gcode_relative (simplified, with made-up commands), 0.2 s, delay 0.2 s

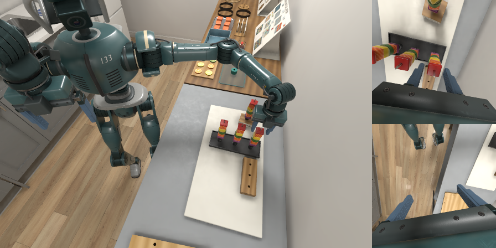R 417 -2 1292, 0 0 -100, 0 100 0, 110. L 391 619 1034, 0 0 -100, 45 90 0, 49. Base. Camera 742 250 1659, -57 9 -81, 18 98 -1

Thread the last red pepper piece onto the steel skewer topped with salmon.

T2 G91 G1 X-9.2 Y-19.7 Z24.3 A0.0 B0.0 C-5.1 S48.7
